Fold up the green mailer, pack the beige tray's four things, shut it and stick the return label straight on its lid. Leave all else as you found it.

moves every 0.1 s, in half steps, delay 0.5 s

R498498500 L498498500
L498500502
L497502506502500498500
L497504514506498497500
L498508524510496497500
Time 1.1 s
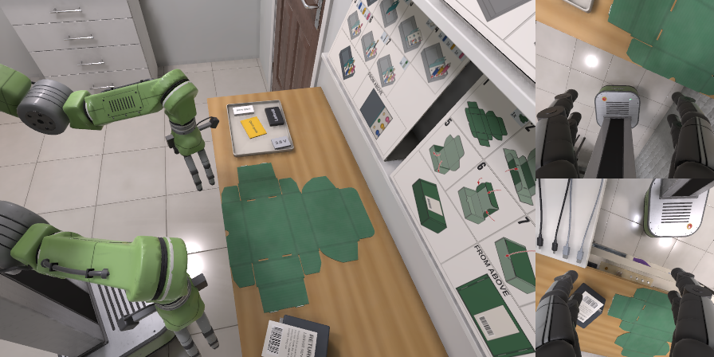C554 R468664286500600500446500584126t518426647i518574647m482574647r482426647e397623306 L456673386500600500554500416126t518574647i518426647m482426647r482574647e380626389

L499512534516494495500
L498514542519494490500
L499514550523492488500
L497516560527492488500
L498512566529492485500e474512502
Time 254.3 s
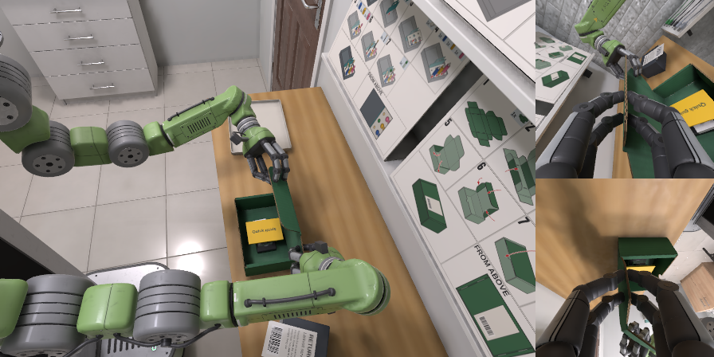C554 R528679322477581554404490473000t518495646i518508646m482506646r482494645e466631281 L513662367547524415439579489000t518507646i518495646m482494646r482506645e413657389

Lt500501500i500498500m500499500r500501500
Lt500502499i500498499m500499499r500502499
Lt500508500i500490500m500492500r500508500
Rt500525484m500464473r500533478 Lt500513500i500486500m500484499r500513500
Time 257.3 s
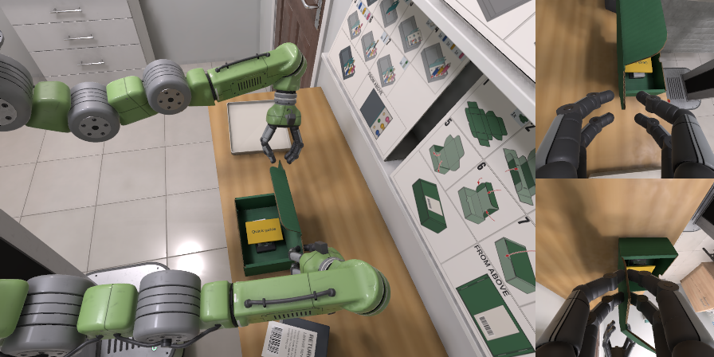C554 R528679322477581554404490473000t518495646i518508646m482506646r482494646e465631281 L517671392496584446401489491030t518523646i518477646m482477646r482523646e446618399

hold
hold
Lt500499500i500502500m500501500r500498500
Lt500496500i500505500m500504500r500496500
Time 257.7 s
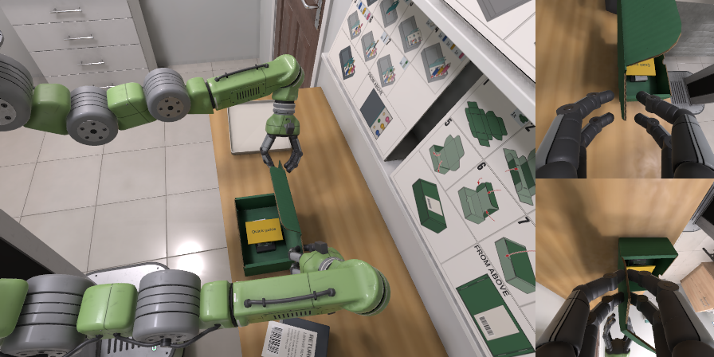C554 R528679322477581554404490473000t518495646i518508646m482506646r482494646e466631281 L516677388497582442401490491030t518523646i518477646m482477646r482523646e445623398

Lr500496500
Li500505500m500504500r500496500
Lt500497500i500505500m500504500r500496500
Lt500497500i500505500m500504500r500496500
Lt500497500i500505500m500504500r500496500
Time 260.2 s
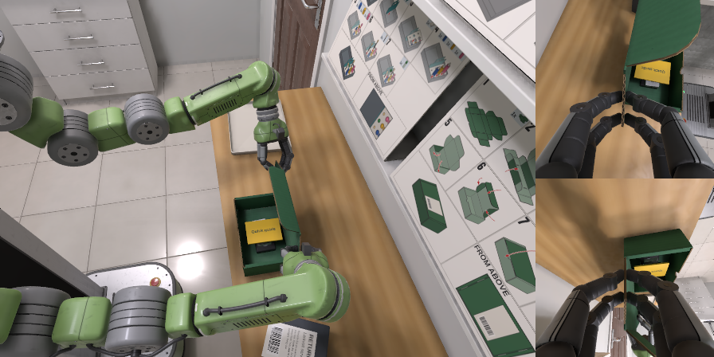C554 R525678321505582557400502506000t518495646i518507646m482506645r482494646e448648279 L514678386524582448408501461000t518505645i518493645m482492646r482504645e427640392

R471512525519584483500 L482512468488418477500
R476514522521572477500 L483514472489430471500
R476518518522554472500m500465475r500532479 L482518476490446468500
R476522508518532467500 L479522484495468462500
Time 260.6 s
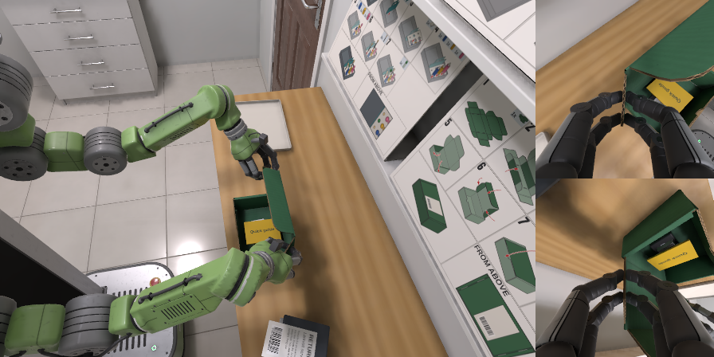C554 R518679323546577544425507566000t518495646i518507645m482506645r482494646e421664281 L507679382558577474452507412000t518505645i518493645m482492646r482504645e400656379

R475526501513514462500 L477524492502486460500
R476530496509504461500 L476528496505496460500
R479532494505498460500 L478528500507502461500
R483532493501492462500 L481530503511508463500
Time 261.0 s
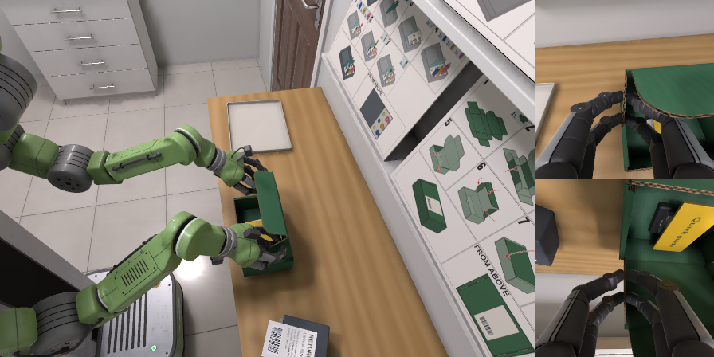C554 R512681327574566516477502597000t518495646i518507645m482506645r482494646e404670282 L504681376575565510512502401000t518506645i518493645m482492646r482504645e383662371

R485528493498488467500 L485526503513510472500
R491520494496490479500 L491516502512510482500
R495510495496492489500 L495508503508506491500
R496504497
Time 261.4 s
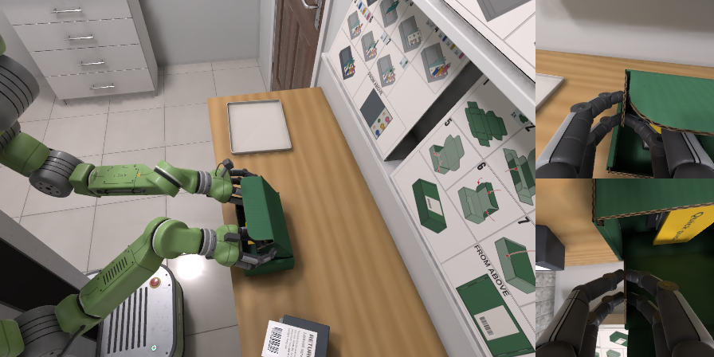C554 R508685328590543509492495600000t518495646i518507645m482506645r482494646e393676275 L500685374588543521526495404000t518506645i518493645m482492646r482504645e369669372

hold
Li500533478m500537474
hold
hold
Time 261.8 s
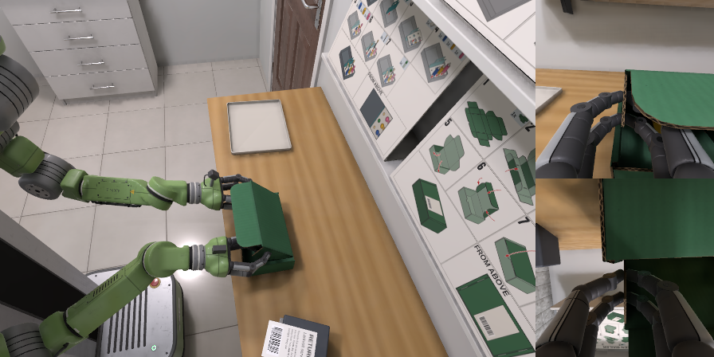C554 R505689327596523515485499599000t518495646i518507645m482506645r482494646e385679269 L497690374595524518519498402000t518505645i518493645m482492646r482504645e360673373

hold
L500498500
L502498500
hold
hold
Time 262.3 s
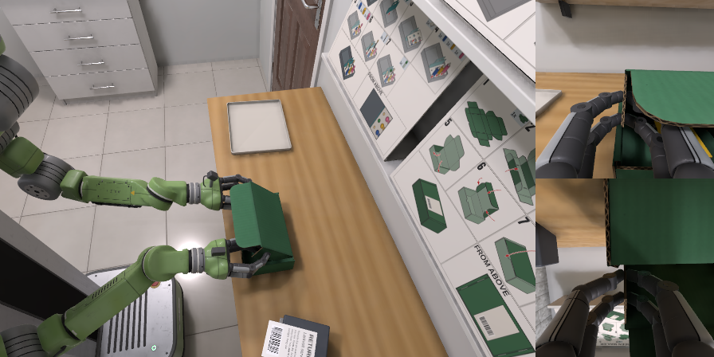C554 R505690327596521517483500599000t518495646i518507645m482506645r482494646e384679268 L497690374596521517518500402000t518505645i518493645m482492646r482504645e360674373

Lt500479488i500530481m500534477r500469480
Lt500490495i500515493m500517492r500485493
Lt500501500i500500501m500501500r500499500
Li500499500m500499500r500501500
Lt500501499i500499499m500499499r500501499
Lt500501499i500498499m500499499r500501499
Lt500503499i500497499m500497499r500503499
Lt500511501i500489500m500490500r500514500
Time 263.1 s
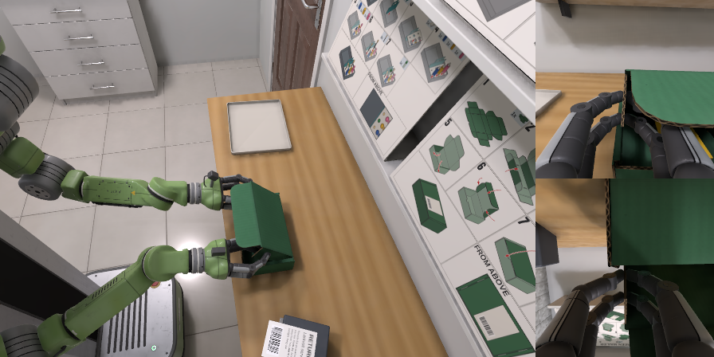C554 R505690327596521517483501599000t518495646i518507645m482506645r482494646e384679268 L497690375596521517518500402000t518506645i518493646m482491646r482505646e360674373

L498500500500502500500t500517502i500484501m500485501r500519501
Lt500518501i500482501m500483501r500520501
Lt500512501i500488501
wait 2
Rt500527483i500464474 L476494498
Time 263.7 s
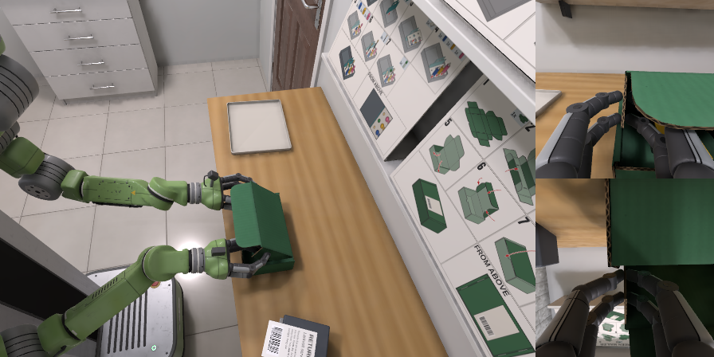C554 R505690327596521517483501599000t518495646i518507645m482506645r482494646e384679268 L497690375596521517518500402008t518512645i518488645m482487646r482510645e360674373

L444486495i500499500
L433478510511504508500
L441472532527508521500e448458494
L451466542539512532500
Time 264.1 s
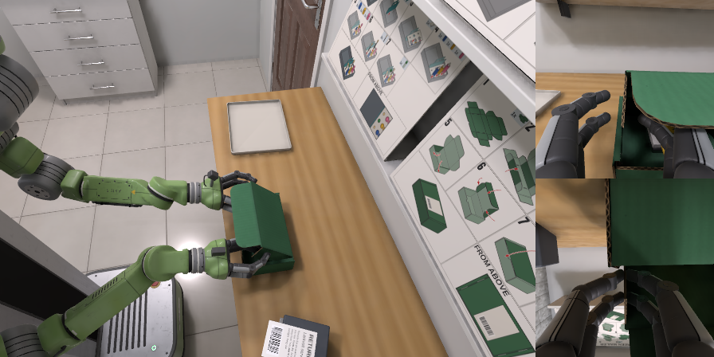C554 R505690327596521517483501599000t518495646i518507645m482506645r482494646e384679268 L497690375596521516517500401041t518529647i518472646m482471647r482528646e360673373

L458462541544516537500e479476480
L468454531546522539500
L481440517545526541500
L496432499545528541500
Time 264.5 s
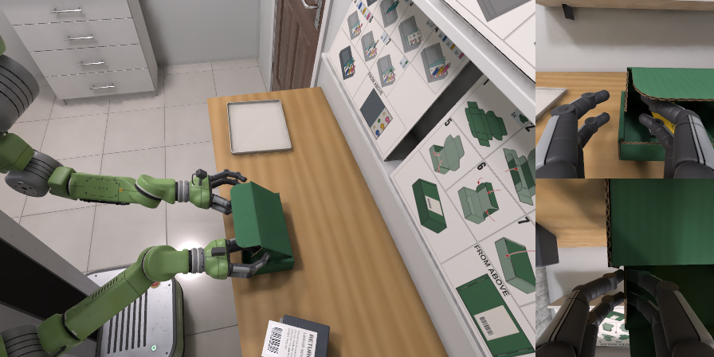C554 R505690327596521517483501599000t518495646i518507645m482506645r482494646e384679268 L490689374596522516516501401043t518530647i518471647m482470647r482530646e351670374

L509434485543532541500
L520444469541534540500
L525456454539536540500
L527468444535538539500
